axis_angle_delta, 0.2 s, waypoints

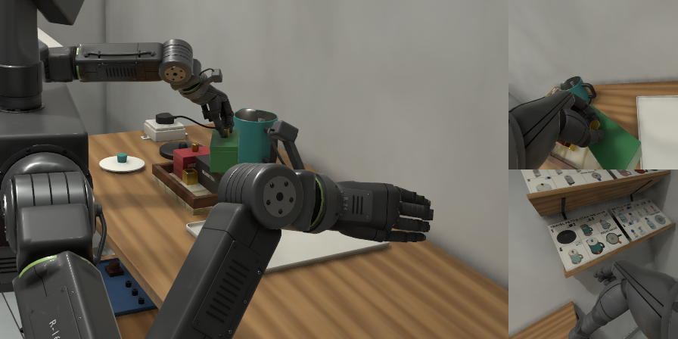R 451 -323 348, 57 69 -45, 80 -58 13, 81, tips 13 -10 103, 18 89 104, 3 90 105, -11 90 102, -24 88 86. L 496 496 188, 27 -19 -95, -63 -77 -3, 11, tips 12 -29 105, 18 -53 104, 2 -52 103, -8 -34 56, -18 -33 50. Base. Camera -1 -1164 724, 30 89 -34, 95 -31 5

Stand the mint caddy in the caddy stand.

right position: 0.0 0.0 0.0; rotation: 0.32 -0.94 -0.14 0.1
left position: -1.8 1.9 0.0; rotation: -0.01 0.07 1.00 10.5; gripper: 0.0; thumb: 0.1 -1.2 -0.4; index: 0.0 0.6 -0.2; middle: 0.0 0.5 -0.2; ring: 0.0 0.0 0.0; little: 0.0 0.0 0.0
base: 0.0 0.0 0.0
